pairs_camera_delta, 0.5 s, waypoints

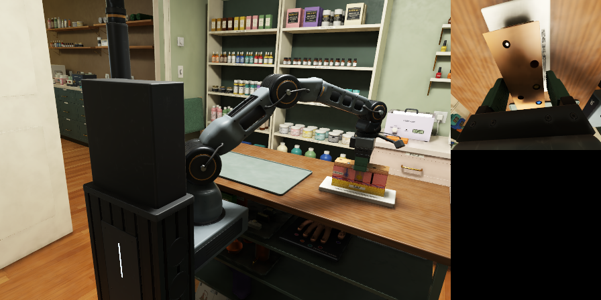R 475 51 1012, -3 96 28, -52 23 -82, 69. Base. Camera 432, 3 -96 -28

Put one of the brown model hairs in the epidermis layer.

position x=-25 y=-31 z=+3 rotation rx=+0.0 ry=+0.1 rz=-0.2 | base forward=+0 left=+0 turn_left=+0.0
